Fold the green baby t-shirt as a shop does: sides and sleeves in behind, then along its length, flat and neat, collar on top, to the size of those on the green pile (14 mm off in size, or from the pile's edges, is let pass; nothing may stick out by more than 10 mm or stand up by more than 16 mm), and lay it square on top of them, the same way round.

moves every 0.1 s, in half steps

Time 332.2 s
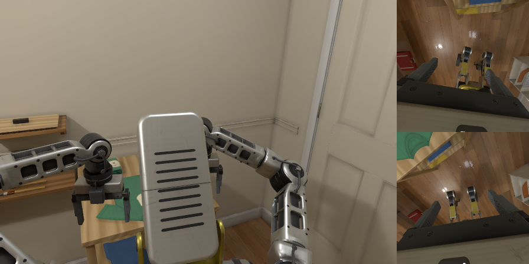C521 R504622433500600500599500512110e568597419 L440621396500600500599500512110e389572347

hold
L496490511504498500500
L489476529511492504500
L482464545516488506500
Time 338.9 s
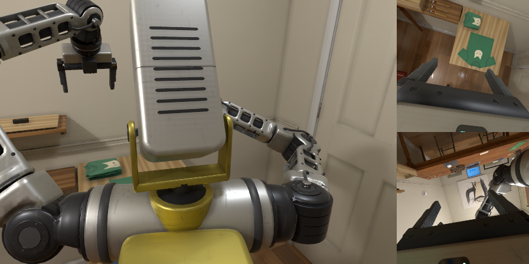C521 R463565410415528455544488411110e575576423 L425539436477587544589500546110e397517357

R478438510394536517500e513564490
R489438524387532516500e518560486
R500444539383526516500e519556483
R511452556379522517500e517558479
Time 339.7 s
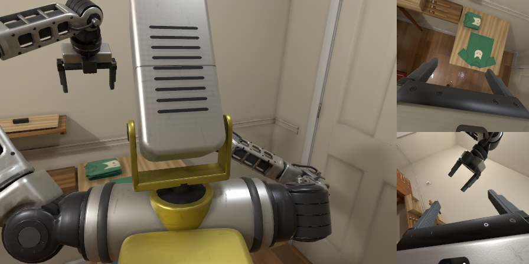C521 R469550435411457515545414525110e582601414 L425539436477587544589500546110e397516357

R554538601371510534500
R561560596372512538500e518546466
R567582589376514541500e519542463
R571600578381518543500e519538463
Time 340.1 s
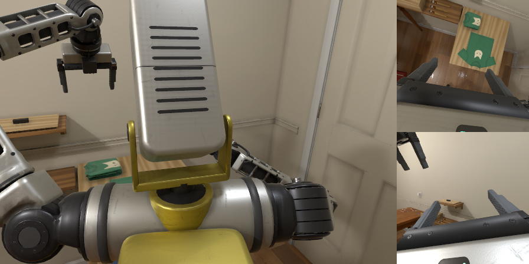C521 R481562453425466556565473571110e586611406 L425539436477587544589500546110e397516357

R571614563386522543500e519532463
R571626543390526543500e517530464
R572632526396530543500e516526462
R570636507401534538500e517524464
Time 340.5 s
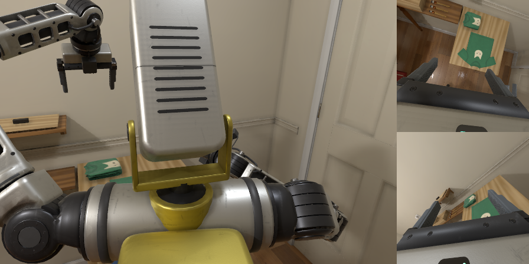C521 R500593463446509584571559539110e591618398 L425539436477587544589500546110e397516357

R569632488408536535500e515520465
R568626471415540530500e516518467
R564616457423542524500e513514470
R560606448430542519500e514512472
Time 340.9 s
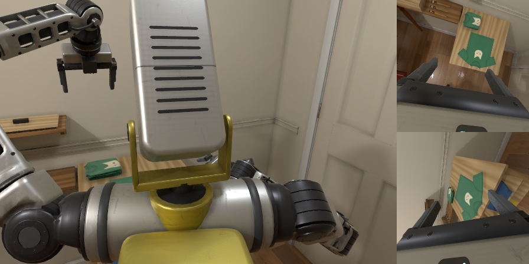C521 R514620455465551578556579474110e594622390 L425539436477587544589500546110e397516357

R560594442436540514500e512510473
R555580437443540509500e511508476
R551568437450538506500e508506479
R546556439456534504500e508506479
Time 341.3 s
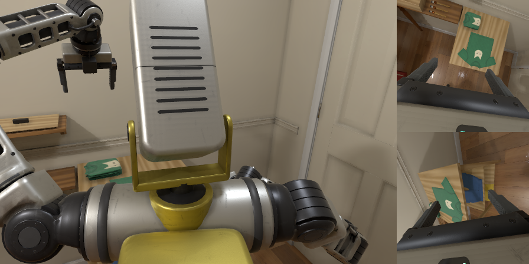C521 R526637441480578559535562430110e597623384 L425539436477587544589500546110e397516357

R541548443461530501500e507504482
R536538447469528498500e507502486
R530528454474524496500
R525520463479518496500
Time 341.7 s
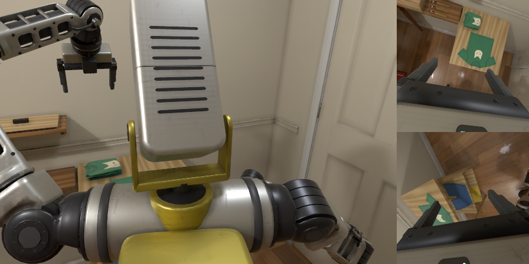C521 R533644430491590543520544412110e599624380 L425539436477587544589500546110e397516357

R520516472484514498500
R515510480490510498500
R506506489495504498500
hold
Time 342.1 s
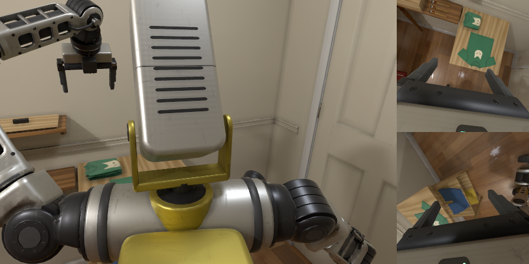C521 R536646426494593537515538409110e599625379 L425539436477587544589500546110e397516357

R500500500
R500500500500500500500
hold
R500500500
L500500500501500497500
L497502499501498493500
L497506497503494488500
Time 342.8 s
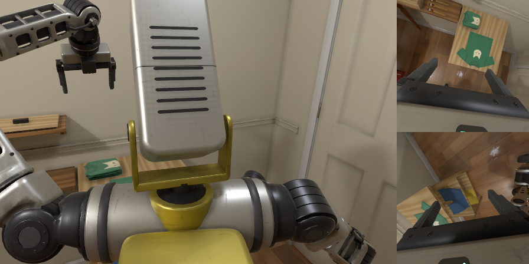C521 R536646426494593537515537409110e599625378 L425539435480587545588497547110e397517356

L495510498505492481500e486506482
L495512498506490473500e483508475
L496514495506488465500e475514474
L498516494508484457500e469520470
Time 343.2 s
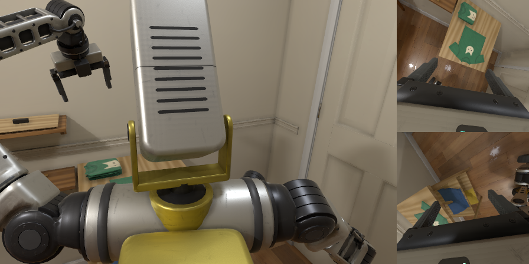C521 R536646426494593537515537409110e599625378 L424542435496588548581475554110e392519352

L498516494506480449500e465524465
L502514495507478440500e462530462
L505510496508476433500e460538458
L508506494504474424500e458548459
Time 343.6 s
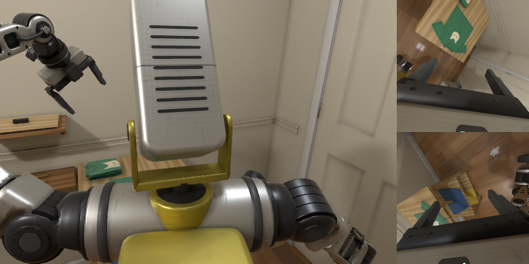C521 R536646426494593537515538409110e599625378 L424545434523582553555444562110e384526343

L511498495502472414500e458556459
L511490500499470407500e458562459
L509482500495470398500e458572464
L505476502489470389500e461580469
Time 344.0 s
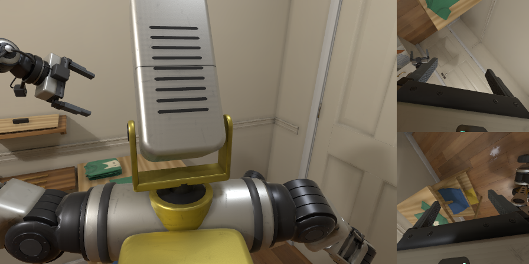C521 R536646426494593537515538409110e599625379 L427542433563546562482431570110e375540335

L498470505482474383500e464588476
L491468510477478377500e468596486
L483472516469482372500e473600494
L479482522460488367500e480602504
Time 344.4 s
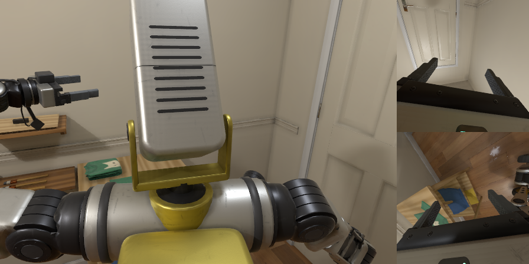C521 R536646426494593537515538409110e599625378 L424536436571494570430495571110e368560332

L480498528453496366500
L487520536444504365500
L502544545435510369500
L523568553431514382500
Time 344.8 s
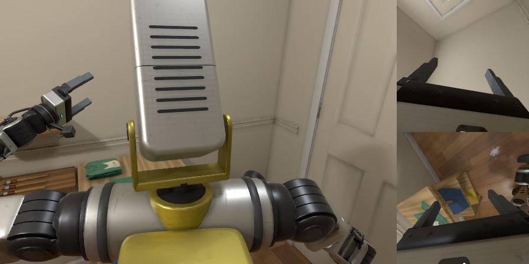C521 R536646426494593537515537409110e599625378 L423542445551466579475582552110e366582338

L536598558429510402500
L542620558430502428500
L546634550432494453500e517540549
L549642538433490470500
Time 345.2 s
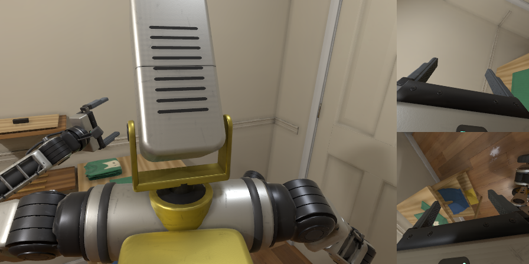C521 R536646426494593537515537409110e599625378 L432565455539485591519598508110e371598350

L551646522434490483500
L558648503434492489500e520522546
L562642486437492497500e521516548
L562632471440494502500e523514549
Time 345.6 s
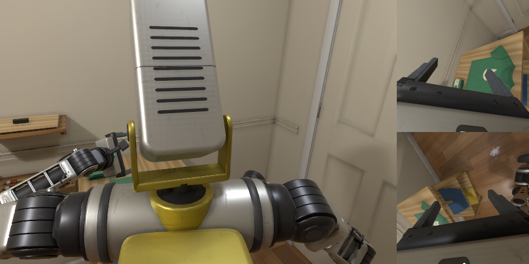C521 R536646426494593537515538409110e599625379 L447601456532532589529586458110e376603361

L557622456444496507500e524512546
L551612445446496512500e524510546
L543600438449496513500e526508545
L537586434454496515500e525506542
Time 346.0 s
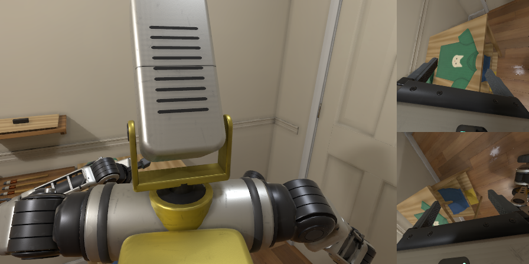C521 R536646426494593537515537409110e599625379 L457625443525567570524566429110e381606370

L527576432460494517500e526504539
L519564433464494518500e524504535
L512550436469494518500e523502534
L505540441471494519500e522502532
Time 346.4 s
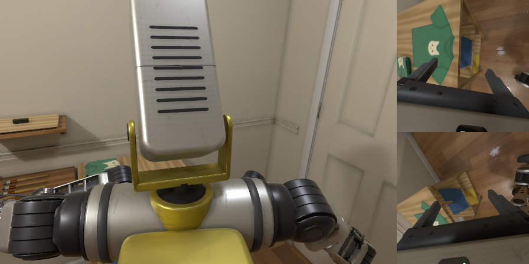C521 R536646426494593537515537409110e599625378 L461638429512585552520549415110e387607378

L499532448477496518500e520500526
L496526456481498517500e518500521
L495520463485498515500e517500519
L496514471488498514500e514498518
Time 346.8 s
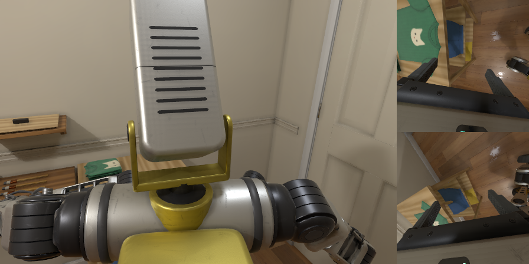C521 R536646426494593537515538409110e599625379 L460643419499592540516540410110e390607383

L495508478492498512500e511498515
L495506485495498509500e508498509
L498502490
L498500496498500501500
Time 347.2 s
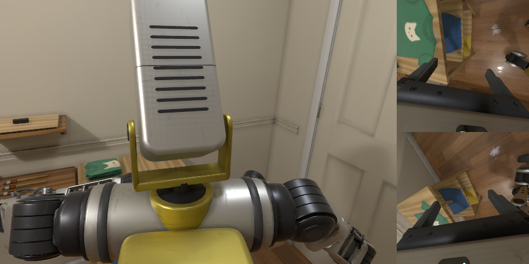C521 R536646426494593537515538409110e599625378 L459644416494593537515538409110e392607385

hold
L501500502
hold
hold
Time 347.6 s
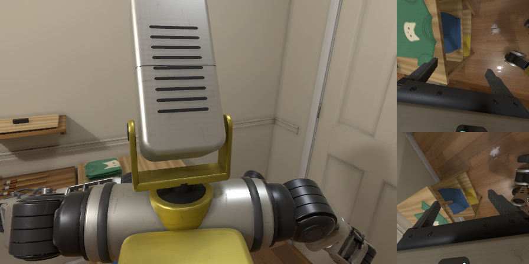C521 R536646426494593537515538409110e599625378 L459644416494593537515537408110e392607385

Re484520489
Re466542476
Re454550470
Re448548470
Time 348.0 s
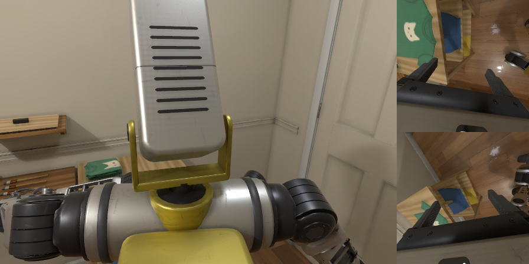C521 R536646426494593537515537409110e593632374 L459644417494593537515537408110e392607385

Re443546470
Re442542471
Re445534474
hold
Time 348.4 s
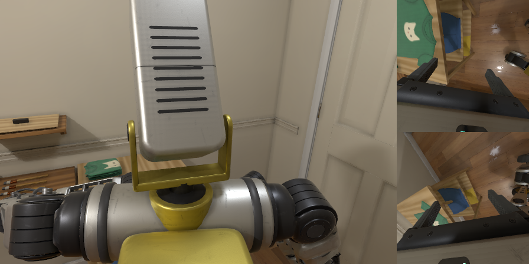C521 R536646426494593537515537409110e580641368 L459644417494593537515537408110e392607385

hold
hold
B500500496
B502500488
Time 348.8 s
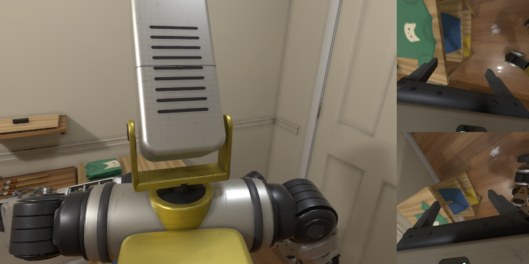C521 R536646426494593537514538408110e580641367 L460644417494593537514537408110e392607386

B503500477
B504500466
R502500499 B506500455
B507500446
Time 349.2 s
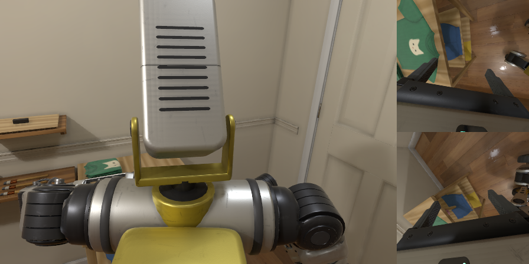C521 R545646423498593538506538408110e583641361 L467644422498593537505537407110e398607397

B508499439
R502500499500502500500 L503500501 B509499433
B509499428
B509500425
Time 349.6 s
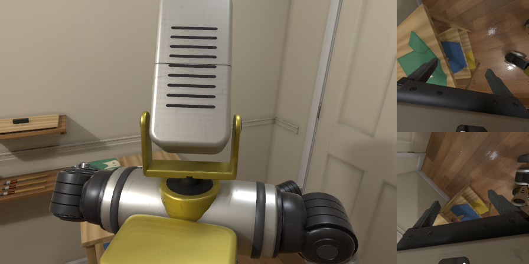C521 R565646414507593537483538409110e587641347 L489644431507593537484537409110e413607420

B510500423
B510499423
B510499424
B509499428
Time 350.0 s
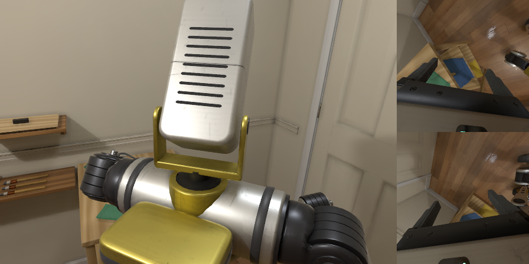C521 R582646400515593534462538415110e587641329 L512644434515593534463537415110e436607442

B508499433
B508500439
B507500446
L498500501 B506500455
